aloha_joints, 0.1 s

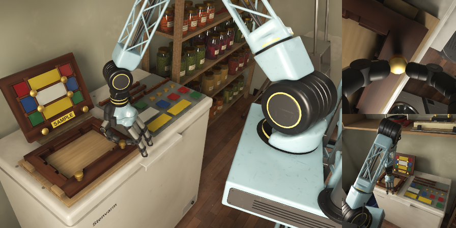R joints 29 44 33 123 -53 28 -142, 589 -15 921, 0 0 -100, -99 -12 0, 19, tips 0 -24 159, 30 96 176, 0 19 161, -30 96 176. Torso joints 620. Base. Camera 141 690 1649, 28 -76 -58, -93 -37 4
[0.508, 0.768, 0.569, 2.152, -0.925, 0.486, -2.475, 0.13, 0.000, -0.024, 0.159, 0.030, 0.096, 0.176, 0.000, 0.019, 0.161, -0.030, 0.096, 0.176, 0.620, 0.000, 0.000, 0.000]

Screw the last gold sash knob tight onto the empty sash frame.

[0.478, 0.762, 0.535, 2.152, -0.899, 0.466, -2.371, 0.03, 0.000, -0.014, 0.154, 0.030, 0.096, 0.176, 0.000, 0.004, 0.153, -0.030, 0.095, 0.177, 0.620, 0.000, 0.000, 0.000]
